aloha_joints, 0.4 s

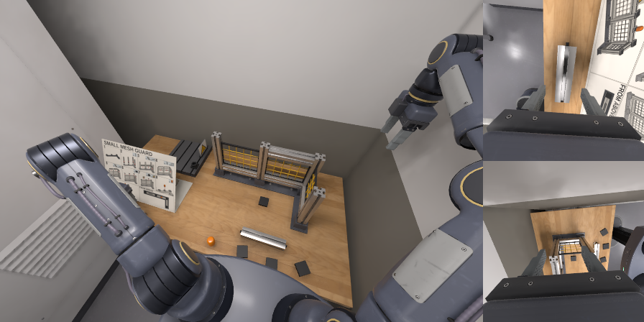R joints -3 37 5 40 -23 105 91, 567 -279 491, 0 0 -100, -100 0 0, 70. L joints 60 40 -13 84 2 38 20, 242 646 86, 0 -1 -100, 100 -1 0, 70. Torso joints 577. Base. Camera 47 25 838, 63 20 -75, 31 -95 0
[1.040, 0.702, -0.223, 1.462, 0.033, 0.668, 0.349, 0.63, -0.049, 0.642, 0.082, 0.694, -0.409, 1.825, 1.585, 0.64, 0.577, 0.000, 0.000, 0.000]

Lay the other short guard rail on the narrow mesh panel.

[1.065, 0.826, -0.209, 1.413, 0.052, 0.592, 0.339, 0.63, -0.049, 0.642, 0.082, 0.695, -0.409, 1.824, 1.585, 0.64, 0.577, 0.000, 0.000, 0.000]
